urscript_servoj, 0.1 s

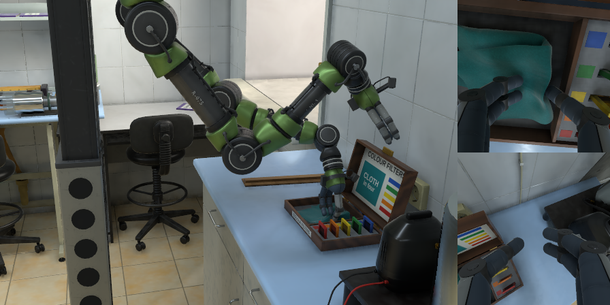R joints 10 29 111 23 -104 97, 670 -325 350, 46 -39 -80, -34 -91 24, 25, tips 0 -22 145, 12 20 147, -12 20 147. L joints -27 40 39 38 -63 106, 622 -118 33, 0 2 -100, 4 -100 -2, 29, tips 0 24 146, 12 -22 146, -12 -22 147. Torso joints 781. Base. Camera -21 -1499 759, 21 92 -33, 98 -22 1
servoj([0.1741, 0.5035, 1.9286, 0.4054, -1.8201, 1.6963]) # right
rq_move(205) # right
set_thumb([0.000, -0.022, 0.145]) # right
set_index([0.012, 0.020, 0.147]) # right
set_middle([-0.012, 0.020, 0.147]) # right
servoj([-0.4697, 0.7034, 0.6757, 0.6586, -1.1003, 1.8558]) # left
rq_move(197) # left
set_thumb([0.000, 0.024, 0.146]) # left
set_index([0.012, -0.022, 0.146]) # left
set_middle([-0.012, -0.022, 0.147]) # left
set_torso([0.781])
set_base([0.000, 0.000, 0.0000])

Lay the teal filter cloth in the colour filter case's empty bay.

rq_move(206) # right
set_index([0.012, 0.021, 0.147]) # right
set_middle([-0.012, 0.021, 0.147]) # right
servoj([-0.4693, 0.7094, 0.6506, 0.6660, -1.0834, 1.8404]) # left
rq_move(216) # left
set_thumb([0.000, 0.019, 0.146]) # left
set_index([0.012, -0.018, 0.146]) # left
set_middle([-0.012, -0.018, 0.147]) # left
set_base([0.000, 0.000, -0.0002])
